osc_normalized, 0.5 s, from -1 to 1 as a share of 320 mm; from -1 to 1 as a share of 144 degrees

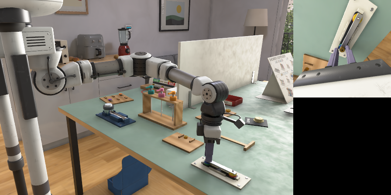R 568 -463 892, -1 1 -100, -79 -62 0, 23. Base. Camera -53 -832 1317, 65 70 -30, 73 -68 -1

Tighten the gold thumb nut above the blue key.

[0.000, 0.000, 0.000, 0.005, -0.005, 0.444, 0.58, 0.000, 0.000, 0.000]
